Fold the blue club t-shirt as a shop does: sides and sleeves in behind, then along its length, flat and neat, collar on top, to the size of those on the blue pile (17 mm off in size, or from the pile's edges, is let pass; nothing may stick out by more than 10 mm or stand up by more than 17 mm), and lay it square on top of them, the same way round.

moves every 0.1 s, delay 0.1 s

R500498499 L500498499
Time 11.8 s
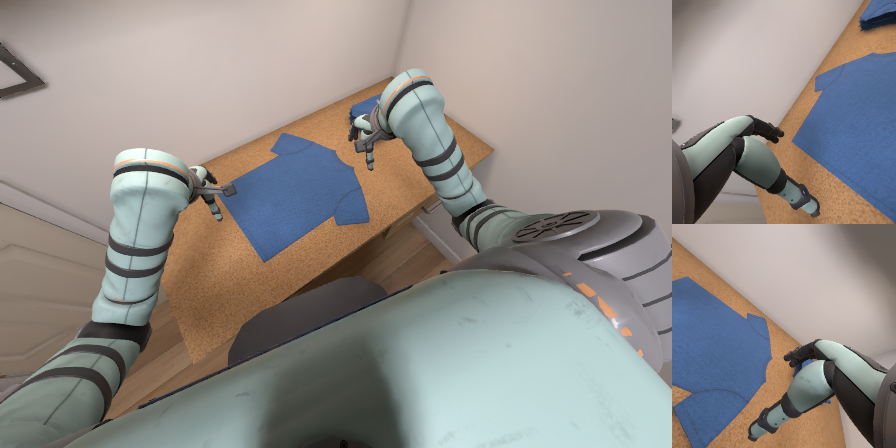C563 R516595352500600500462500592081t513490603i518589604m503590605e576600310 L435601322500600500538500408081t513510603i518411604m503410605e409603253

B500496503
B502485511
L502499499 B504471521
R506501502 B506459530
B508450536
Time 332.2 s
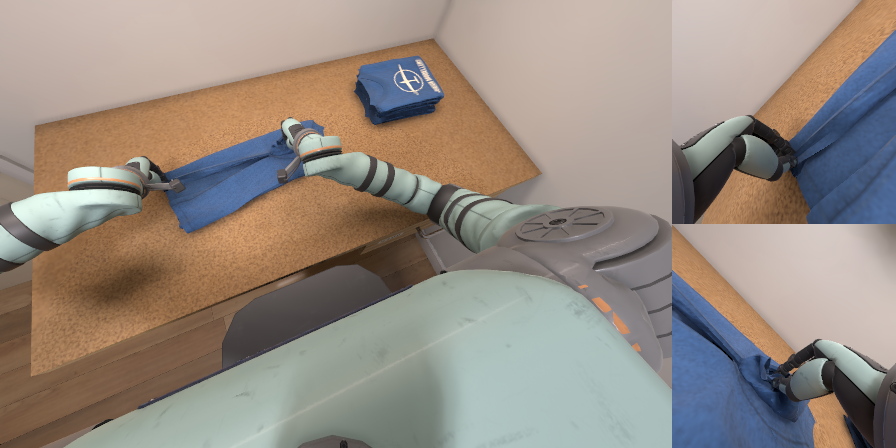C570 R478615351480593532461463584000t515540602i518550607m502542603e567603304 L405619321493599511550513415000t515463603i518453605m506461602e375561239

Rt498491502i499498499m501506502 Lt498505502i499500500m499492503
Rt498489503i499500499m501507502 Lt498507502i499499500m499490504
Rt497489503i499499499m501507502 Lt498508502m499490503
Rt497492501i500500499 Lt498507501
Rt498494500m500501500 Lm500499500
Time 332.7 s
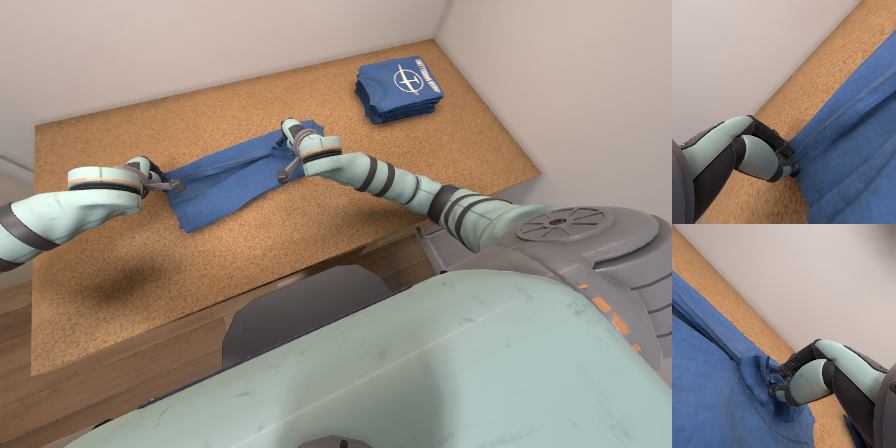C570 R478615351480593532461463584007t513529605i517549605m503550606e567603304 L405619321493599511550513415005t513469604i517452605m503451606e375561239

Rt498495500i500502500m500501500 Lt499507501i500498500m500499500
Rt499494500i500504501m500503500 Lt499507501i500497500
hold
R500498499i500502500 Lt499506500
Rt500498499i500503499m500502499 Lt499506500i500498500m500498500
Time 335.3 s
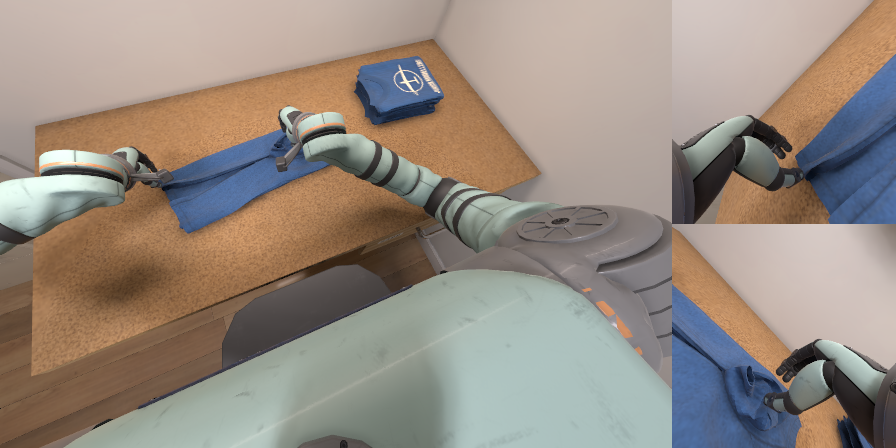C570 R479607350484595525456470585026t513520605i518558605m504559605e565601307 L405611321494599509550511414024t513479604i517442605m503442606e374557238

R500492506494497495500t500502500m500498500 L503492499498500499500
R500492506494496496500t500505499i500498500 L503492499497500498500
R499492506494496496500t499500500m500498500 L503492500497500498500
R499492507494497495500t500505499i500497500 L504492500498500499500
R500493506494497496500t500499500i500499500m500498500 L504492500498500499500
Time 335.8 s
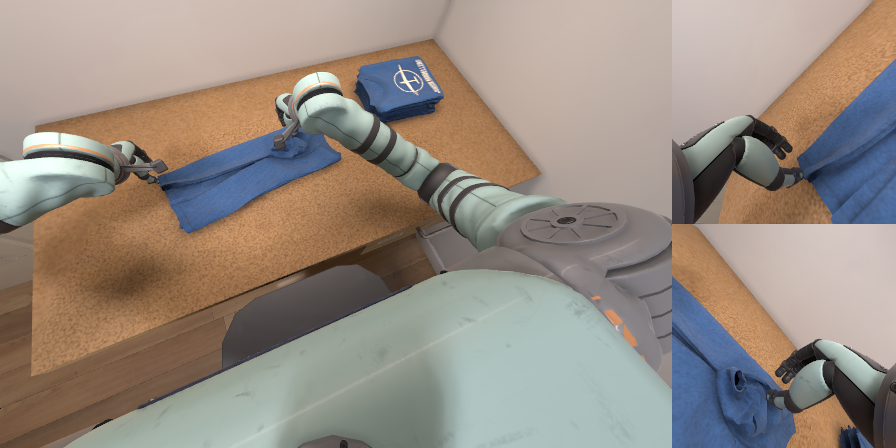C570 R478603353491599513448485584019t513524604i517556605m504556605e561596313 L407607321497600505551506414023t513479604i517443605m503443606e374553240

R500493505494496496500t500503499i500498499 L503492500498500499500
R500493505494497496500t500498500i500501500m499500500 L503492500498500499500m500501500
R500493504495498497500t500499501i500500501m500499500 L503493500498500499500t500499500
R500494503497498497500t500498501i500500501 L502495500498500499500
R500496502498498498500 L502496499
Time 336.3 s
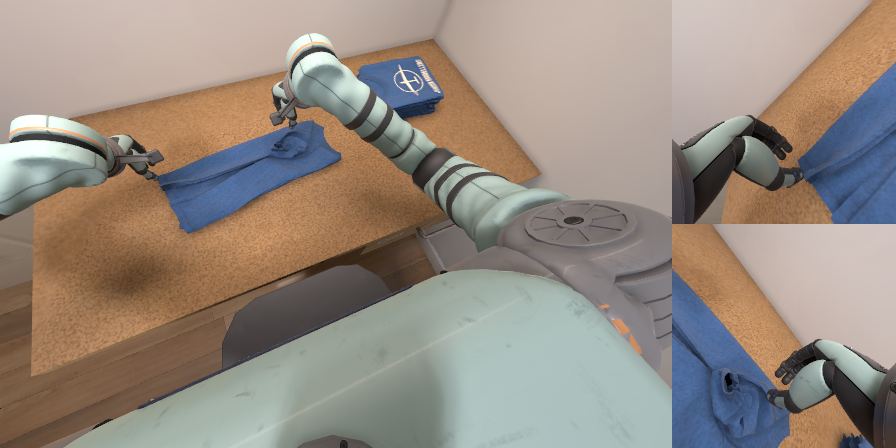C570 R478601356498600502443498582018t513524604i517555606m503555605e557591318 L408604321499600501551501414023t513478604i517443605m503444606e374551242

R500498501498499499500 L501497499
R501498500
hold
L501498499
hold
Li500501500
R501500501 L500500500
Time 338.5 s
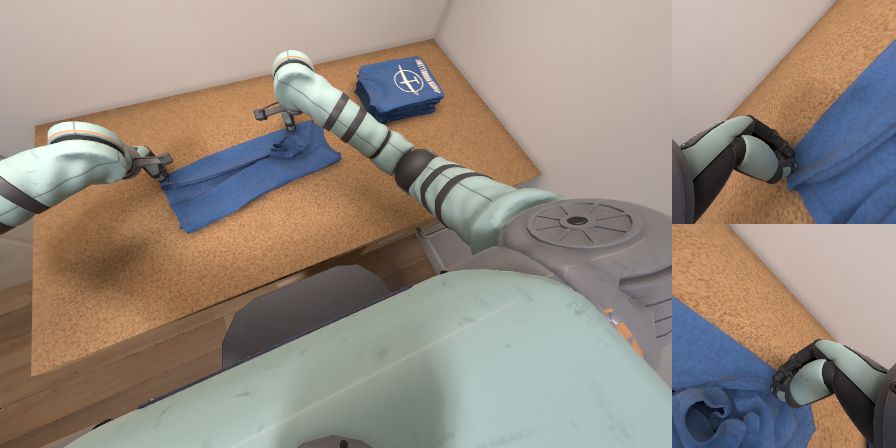C570 R477618365504599487471514595001t513534603i517546604m504549605e547592317 L405619325505599491551490414001t513466603i517453604m504451604e377558245

R501501498502501501500t501504499i500498499m500499500 L501501498t500500501m500500501
R501500496503500501500t500495502i500504501m500503501 L502500497501500501500t500504501i500497501m500498501
R502499495503500501500t500486503i500511502m500509502 L502500497502500501500t500507501i500495501m500497501
R502500495503500501500t500489502i500507501m500505501 L502500496t500508501i500495501
R502500495503499501500t500484502i500512501m500509501 L502500496501500501500t500510501i501493501m500495501
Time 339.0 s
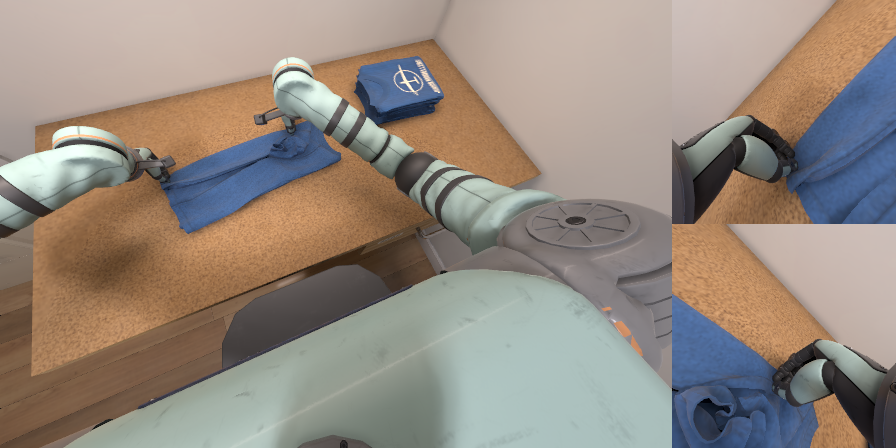C570 R477619364502599490472510596002t513534603i518548604m504550605e548593316 L405619325504600493551492414003t513467603i517452604m504451605e377559245

R502500495t500490501i500507501m500504500 Lt500509501i501493501
R502500495501500500500t500486500i500512500m500510500 L501501497501500501500t499510501i501491501m499493501
R501500496501500500500t500491500i500508500m500506500 L502501497t499509501
R501500496501500500500t500487500i500513500m500511500 L502500496t499510500i500493500m499491500
R502500495501500500500i500510500 L502500496t500510501i499495500m500492501
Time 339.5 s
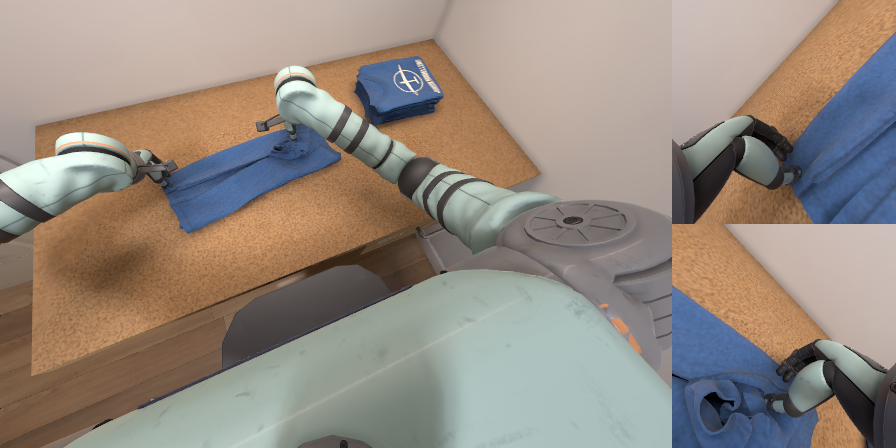C570 R478619362501600494472506596030t513517604i518560605m504560605e550595315 L405619324503600495551495414019t513476604i518443606m503445605e377559244

R502500495t500487499i500514500m500513500e505500501 L502501497501500500500t500511500i499494499m500491500
R502500496501499501500 L502500497t500512500i499494499m500492500
R502500496t500488499i500513499m500514500 L502500497i500499500m500498500
R502500496501500500500t500490499i500511499m500513500 L502500497501500501500t500511500
R501499496t501491499i500509499m500513499 L502500497
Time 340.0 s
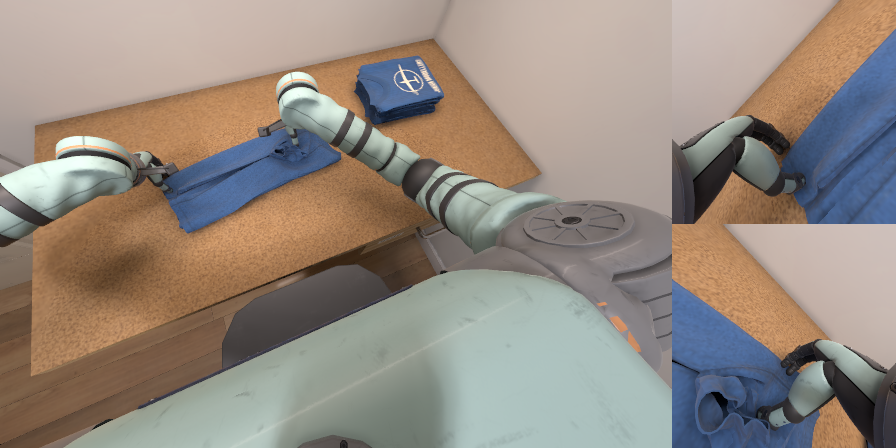C570 R478619360501600496471504596059t513503603i518576605m504572604e552595314 L406619323503600496551495414039t512486604i517435605m503434605e376559243

R501499496t501492499i500502500m500513499 L503500497t500508500i500499500m500499500
R502499495i500496501 L503500496
R502499495t500493500i500498502m500503501 Lt501507500i500496500m500497500
R502499495t500496500i500499501m500496502 L502499496t501505501i500497500
R502499495501500501500t500497500i500502501m500496502 L502499496t501506501i500496500m500497500
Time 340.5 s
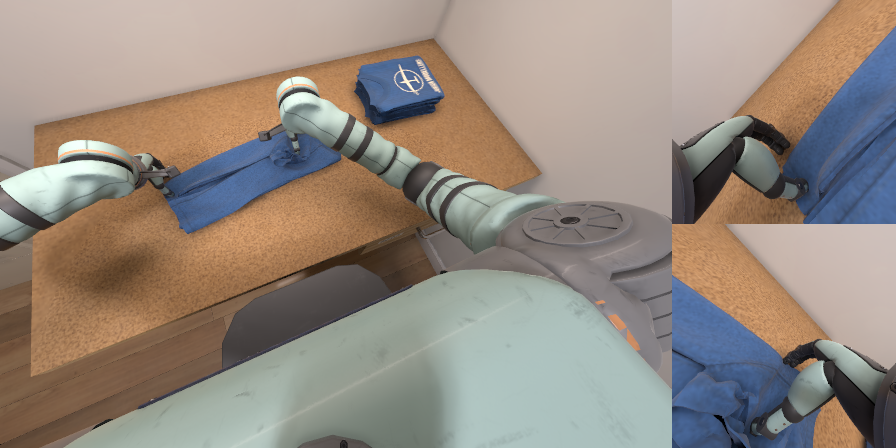C570 R479619358501600496471504596081t513491603i518582605m504588604e553596313 L407619322502600497551496414045t512492604i517434605m503434605e376559242

R502499496t500498499i500503500m500498501 L502500497
R501499496t500497499i500504499m500502500 L503500497t500505500i500496500m500496500
R501499495t500496498i500505498m500504500 L503500496501500501500t500504500
R502499495t500497499i500505498m500504500 Lt500503500
Rt500499500i500502500m500503500 Lt500502500
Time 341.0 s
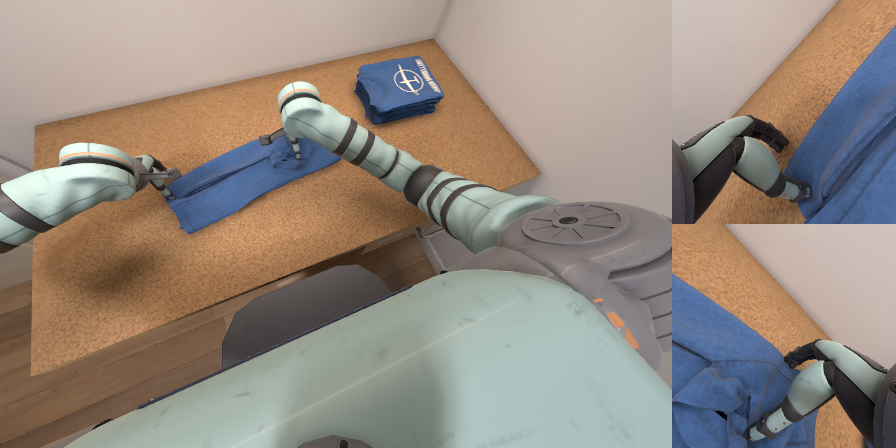C570 R479619356500600497471503596081t513487602i518587605m504587605e554597312 L408619321501600497551497414054t513496605i518429605m503429605e376559242

Rt500502501 L501500498t500502499
Rt500504501i500498501 Lt500501499
Rt500504501
Rt500504501m500499500 Lt500501500
Rt499504501
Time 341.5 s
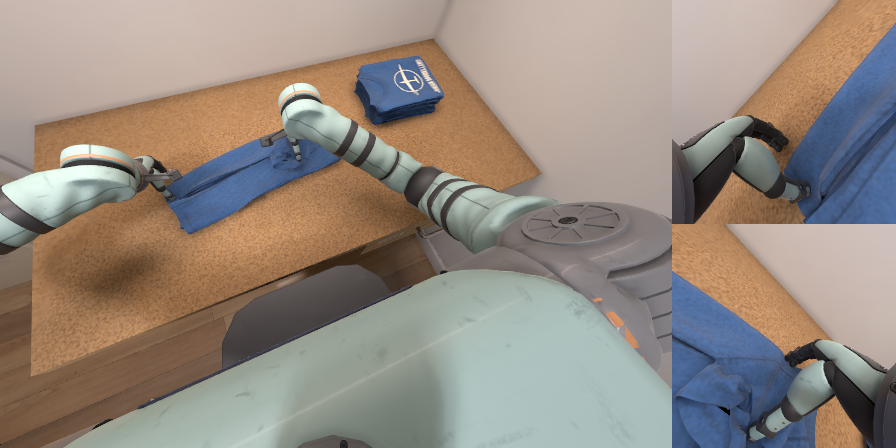C570 R480619356500600497471503596081t513489603i517589604m504590605e554598312 L408619320501600497551497414054t513495604i518428605m503429605e376559242

Rt499504501 Lt500500501
Rt500504501
Rt500504501m499499500 Lt499500500
Rt500504501 Lt499500500
Rt500504501m500499500 Lt500501500i500501500m501501500
R500496500m500499500 L501500499502500501500t500499500
R500492500t500504500 L501499498506500503500t500492500i500505500m500503500
R501489499 L501498497508500504500t500497500i500502500m500501500
R501488499t500498500 L501498498508500505500t501492500i500505500m500503500
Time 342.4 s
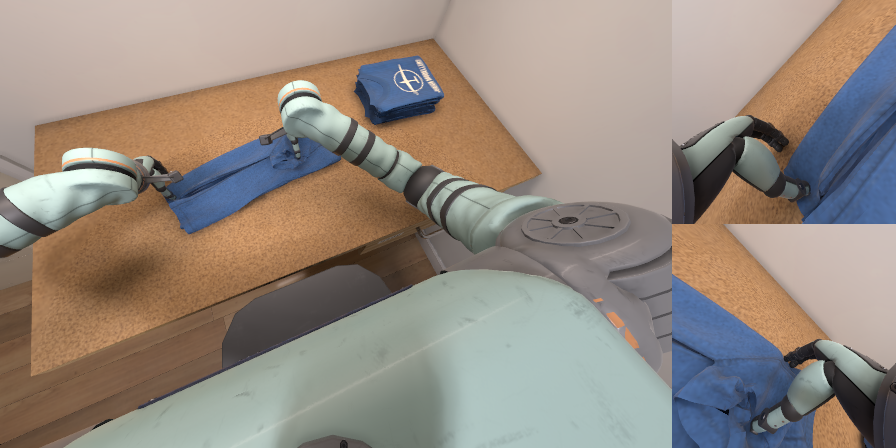C570 R480618356500600497471503596081t513495604i517588605m503589605e553597312 L408619320500600501551501414051t512494605i518430605m504430605e376560241

R500488500t500495500 L501499499506500504500t500498500i500499500m500499500
R500489500t500495500 Lt500498500m499500500e500501500
R500489500 L500500500502500501500m500499500
R501489499t500501500i500499500m500499500 L499500501t500499500m500501500
R501491499t500499500i501500500 L499500502t500498500
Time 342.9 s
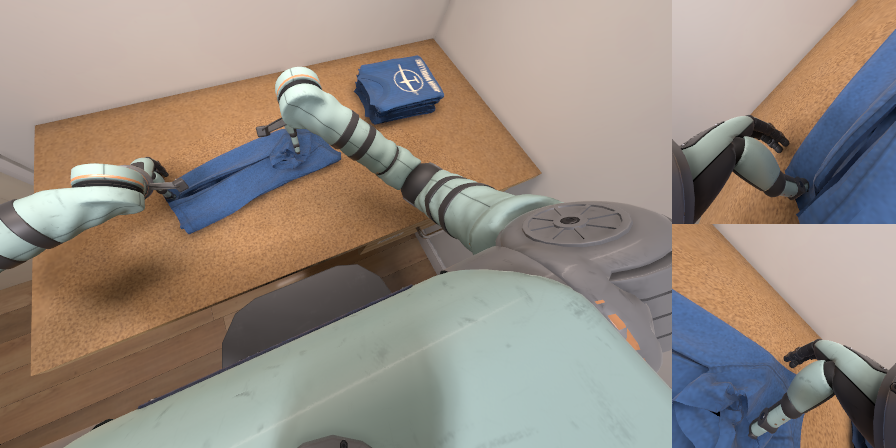C570 R480612356500600497471503596081t513491604i517588605m503588605e552597313 L408618320495599509551510414048t513492604i518431605m503431605e375561240

Rt500501500i500499500m500498500 L498500502t500498500i500501500
R500497499500499500500m500499500 L498500503t500496500i500502500m500501500
R500497499500498500500t500503501m500498500 L498500504t500487499i500507499m500503499
R501497499500498500500t500502501i500498501 L497500504t500498500i500501500m500501500
R501496499500498500500 L497500504t501488499i500506499m500504499
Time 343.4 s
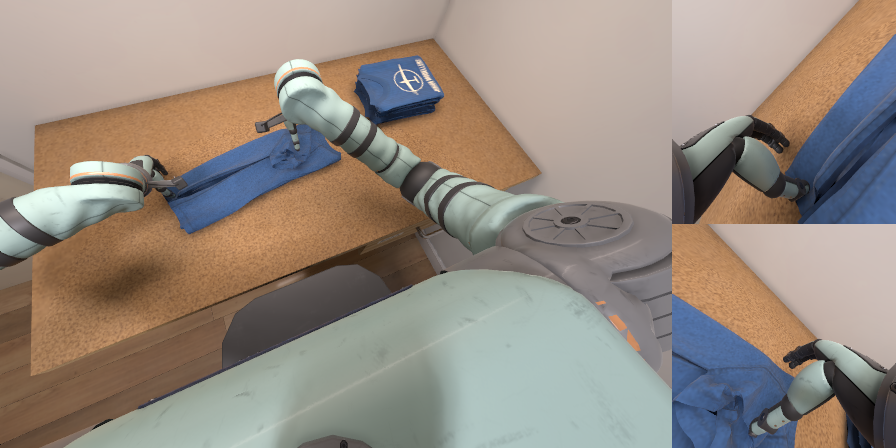C570 R480610356500600497470503595081t513492604i518586605m503587605e551596313 L407618322495599509551510414046t512492604i518434605m503432605e376561240

R501495499501497500500t500502500 L498500504t500499500i500498500m500500501
R501495499501497500500t500513502i500491501m500496500 L498500505501500501500
R501495498500496500500t500502500i500499500m500497500 L497500505t500500501i500497501
R501494498500496500500t500502499i500499499m500495500 L497500504i500500501m500501500
R501494499500496500500t500500499i500499499m500495500 L497500504t500495500i500502500
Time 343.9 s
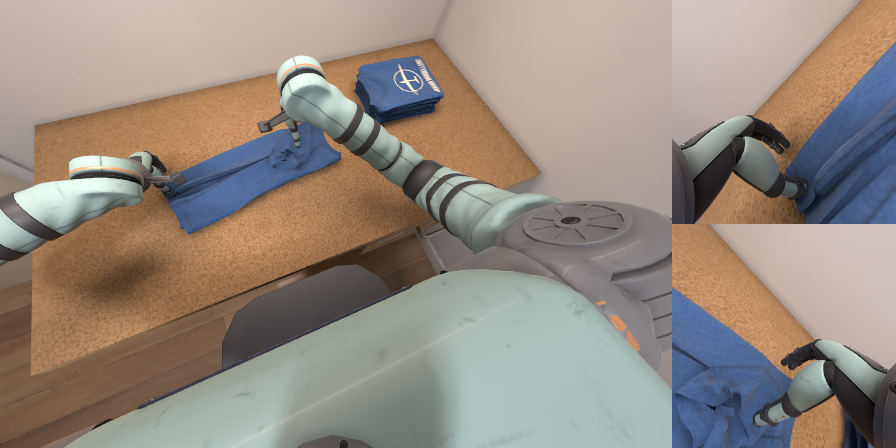C570 R480608355500600498465502593069t513500606i518580606m503583605e552596314 L405618324494599509551511414046t512492604i518434605m503433606e376561241

R501494499500496500500t500502499m500495500 L497501504502500501500t501484499i500508499m500505499
R501493498500495500500t499504500i500496500m500495500 L498501504t500495500i500501500m500501500
R502493498500495500500t499505500i500495500m500495500 L498501504i500501500m500502500
R502494499501496501500t500505500m500495500 L498501504t500499500i500497500m500499500
R501494499501496501500t500505500i500496500m500495500 L498501504t501499500
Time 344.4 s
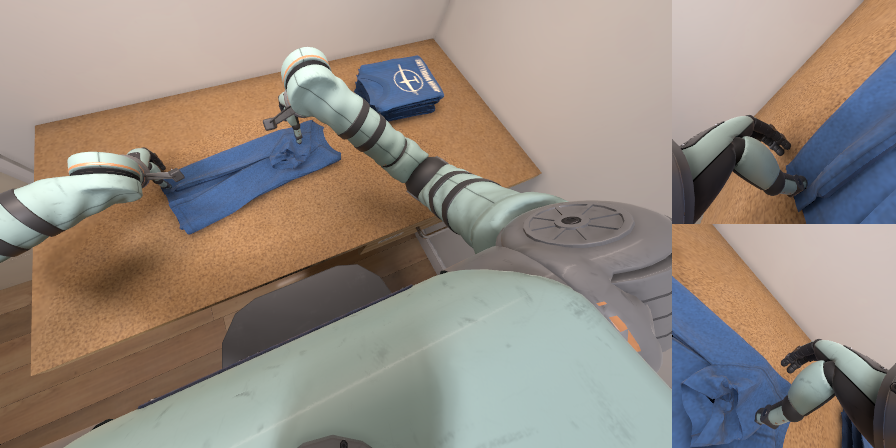C570 R480605355501600498457502590061t513503605i518577606m503576605e554594315 L404618326494599510550512415040t512489605i518437605m503436605e376561242

R501494498500496500500t500504500i500496500m500495500 L498501503t501497500i500501500m500501500
R501494498500496500500t500505500i500495500m500495500 L498501502t501490499i500506499m500503499
R501494499500495500500t500504500i500491500m500495500 Lt501494500i500502500m500501500
R501494499500495500500t500505500i500495500m500495500 L499501501t502480497i500510498m500506498
R501494498500496500500t500504500i500495500m500495500 L500497501t500496500i500496501m500498501
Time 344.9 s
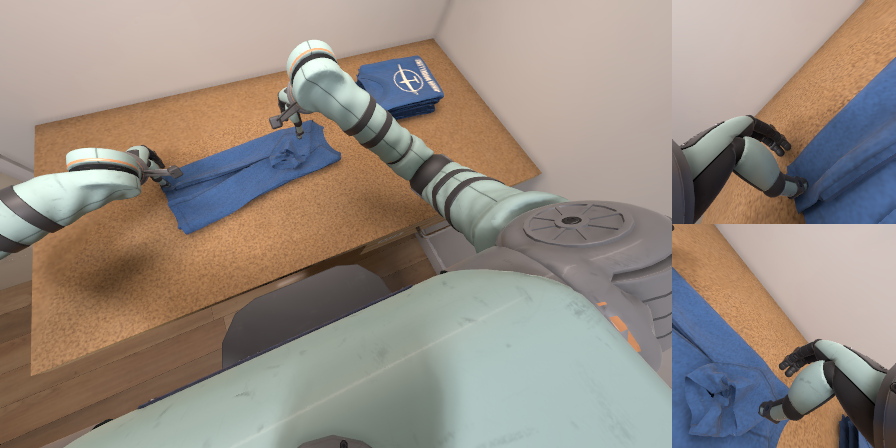C570 R481602354500600499449501586046t513510605i517569606m503568605e556593316 L403618328494599510551512415039t512490604i518440605m503438605e376561243

R501494498500497500500t500504500i500495500m500495500 L500491501t500497500m500497501
R501494499500497500500t500504500i500494500m500495500 L500485500t500504501
R502495498500497500500t500504500i500494500m500495500 L501483499m500498500
R502496497500497500500t500504500i500495500m500495500 L501484498
R501496498t500504500 L501484499t500501500e499490502
